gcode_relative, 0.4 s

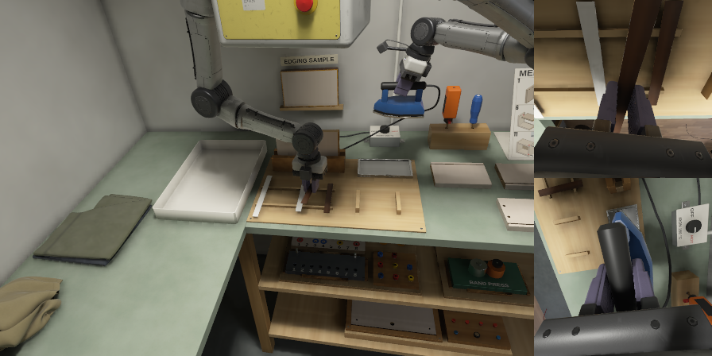R 313 -200 298, -7 34 -94, 98 21 0, 25. L 66 13 65, 0 0 -100, 2 -100 0, 17. Base. Camera -798 -334 778, 70 41 -58, 42 -90 -13

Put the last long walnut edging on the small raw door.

T1 G91 G1 X0.0 Y0.0 Z0.0 A0.0 B0.0 C0.0 S0.0
T2 G91 G1 X12.9 Y25.1 Z65.5 A0.2 B-0.1 C-25.6 S0.0
